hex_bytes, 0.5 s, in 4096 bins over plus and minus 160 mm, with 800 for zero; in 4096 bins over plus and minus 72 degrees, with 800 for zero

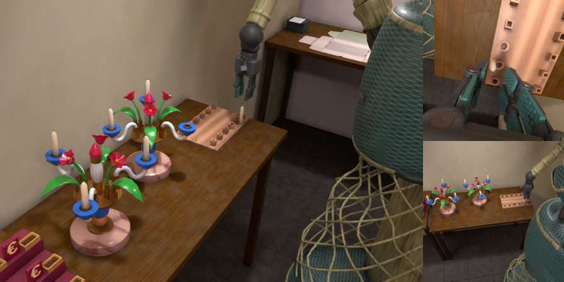R 187 744 1561, 1 100 0, -84 1 54, 30. Base. Camera 885, 4 53 85, 100 -8 0

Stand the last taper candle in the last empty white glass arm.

8067F3AD0800800800BC7800800800
